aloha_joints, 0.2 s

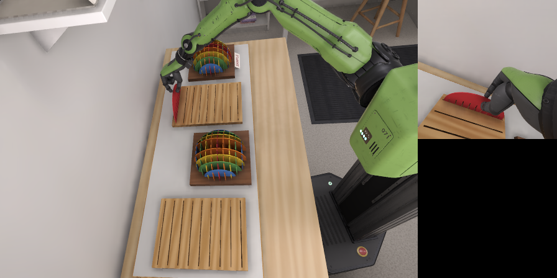R joints -53 135 71 14 157, 625 -481 108, 10 17 -98, 94 -33 4, 4, tips 15 33 124, 15 61 126, 6 44 74, -10 40 65. Torso joints 637. Base. Camera 497 263 843, 3 -54 -84, -97 17 -15
[-0.931, 2.357, 1.244, 0.240, 2.732, 0.04, 0.015, 0.033, 0.124, 0.015, 0.061, 0.126, 0.006, 0.044, 0.074, -0.010, 0.040, 0.065, 0.637, 0.000, 0.000, 0.000]

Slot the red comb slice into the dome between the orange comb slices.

[-0.931, 2.357, 1.243, 0.241, 2.732, 0.00, 0.015, 0.037, 0.125, 0.016, 0.054, 0.126, 0.006, 0.044, 0.074, -0.010, 0.040, 0.065, 0.637, 0.000, 0.000, 0.000]
